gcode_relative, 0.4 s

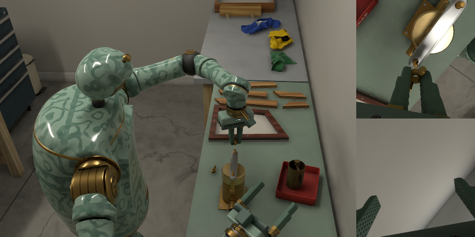R 507 -279 356, 75 51 42, -49 86 -17, 106. L 470 97 236, 0 1 -100, -99 -17 0, 15. Base. Camera 282 -943 1104, 0 81 -59, 100 -4 -7

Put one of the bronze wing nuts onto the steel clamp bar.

T2 G91 G1 X-0.2 Y0.9 Z-18.4 A0.0 B0.0 C0.0 S0.1
